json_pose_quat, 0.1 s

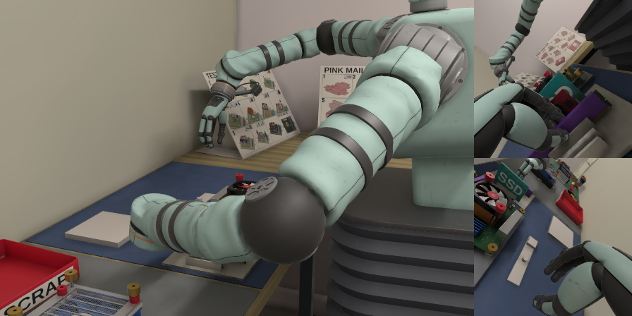R 508 -221 130, -1 1 -100, 35 94 0, 28, tips 13 19 104, 20 60 106, 5 60 105. L 382 157 36, -4 -47 -88, 8 88 -48, 5, tips 13 -29 105, 21 -46 106, 6 -47 105. Base. Camera 82 979 449, 28 -92 -27, -96 -29 0
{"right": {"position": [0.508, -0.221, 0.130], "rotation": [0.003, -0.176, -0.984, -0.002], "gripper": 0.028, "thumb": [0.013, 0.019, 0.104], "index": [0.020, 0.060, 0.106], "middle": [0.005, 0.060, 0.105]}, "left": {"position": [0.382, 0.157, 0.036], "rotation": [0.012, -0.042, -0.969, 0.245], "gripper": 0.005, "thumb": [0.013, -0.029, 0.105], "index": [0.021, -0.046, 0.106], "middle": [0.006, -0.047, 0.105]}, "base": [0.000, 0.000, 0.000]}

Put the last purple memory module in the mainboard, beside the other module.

{"right": {"gripper": 0.029}, "left": {"position": [0.381, 0.156, 0.049], "rotation": [0.013, -0.044, -0.968, 0.245], "gripper": 0.000, "thumb": [0.013, -0.039, 0.102], "index": [0.020, -0.042, 0.104], "middle": [0.006, -0.044, 0.103]}}
